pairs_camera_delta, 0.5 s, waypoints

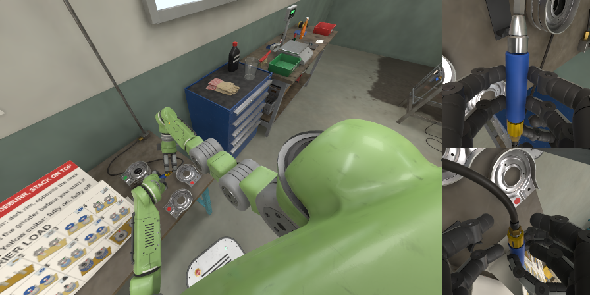R -254 107 756, -3 96 27, 41 26 -88, 36, tips 19 -30 146, 18 22 145, -18 22 145, -18 -22 145. L -310 161 741, -26 2 97, -52 -85 -12, 16, tips 19 16 146, 18 -16 146, -18 -16 146, -18 16 146. Base. Camera 850, 0 -60 -80

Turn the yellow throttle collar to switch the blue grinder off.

R: position x=+1 y=+21 z=+5 rotation rx=+0.0 ry=+0.1 rz=-0.2 grip=-1 thumb thumb_x=+0 thumb_y=+4 thumb_z=+1 index index_x=+0 index_y=+4 index_z=+1 middle middle_x=+0 middle_y=+4 middle_z=+1 ring ring_x=+0 ring_y=-4 ring_z=+1 | L: position x=+1 y=-2 z=-2 rotation rx=+0.1 ry=+0.0 rz=+0.2 grip=-15 thumb thumb_x=+0 thumb_y=-29 thumb_z=-16 index index_x=+1 index_y=+40 index_z=-25 middle middle_x=+1 middle_y=+44 middle_z=-30 ring ring_x=+1 ring_y=-42 ring_z=-27 | base forward=+0 left=+0 turn_left=+0.0
